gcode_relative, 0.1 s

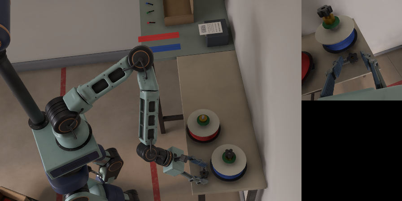R 442 -310 826, 65 -33 -69, -45 -89 0, 63. Camera 122 -928 2346, 15 56 -81, 90 -41 -12

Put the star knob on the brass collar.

G91 G1 X0.0 Y0.0 Z0.0 A0.0 B0.0 C0.0 S23.2
